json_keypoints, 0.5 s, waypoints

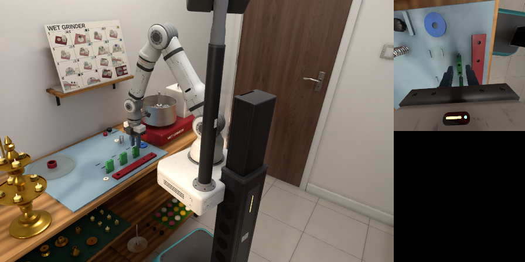R 435 126 863, 0 0 -100, -98 -20 0, 30. Base. Camera -656 809 1611, 62 -64 -46, -69 -72 6
{"arm": {"points": [435.1, 126.8, 983.2, 459.3, 131.3, 863.1, 410.3, 121.2, 863.3]}, "base": [0.0, 0.0, 0.000]}

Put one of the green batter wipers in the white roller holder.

{"arm": {"points": [434.9, 126.9, 963.6, 459.2, 131.5, 843.6, 410.2, 121.4, 843.7]}}
